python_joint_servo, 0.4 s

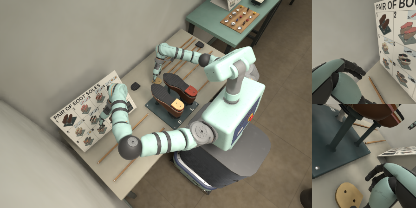R joints 70 25 -32 66 115 -107 -30, 577 -41 44, 0 0 -100, -23 97 0, 39, tips 13 4 97, 13 75 98, 5 36 63. L joints 122 88 -106 106 125 -127 173, 509 422 215, 3 -1 -100, 0 -100 1, 67, tips 13 0 105, 17 -79 105, 4 -79 106. Torso joints 158. Base. Camera 38 562 1158, 32 -35 -88, -74 -67 -1
right.servo_j([1.224, 0.430, -0.556, 1.149, 2.015, -1.860, -0.522])
right.gripper.move(0.039)
right.move_thumb(0.013, 0.004, 0.097)
right.move_index(0.013, 0.075, 0.098)
right.move_middle(0.005, 0.036, 0.063)
left.servo_j([2.134, 1.532, -1.850, 1.853, 2.175, -2.210, 3.014])
left.gripper.move(0.067)
left.move_thumb(0.013, 0.000, 0.105)
left.move_index(0.017, -0.079, 0.105)
left.move_middle(0.004, -0.079, 0.106)
torso.move(0.158)
base.move(0.000, 0.000, 0.000)

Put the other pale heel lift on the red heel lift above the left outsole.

right.servo_j([1.217, 0.417, -0.555, 1.120, 1.997, -1.848, -0.556])
right.move_thumb(0.012, 0.004, 0.097)
right.move_index(0.013, 0.075, 0.097)
right.move_middle(0.005, 0.037, 0.062)
left.servo_j([2.134, 1.531, -1.850, 1.852, 2.174, -2.210, 3.014])
left.move_index(0.017, -0.080, 0.105)
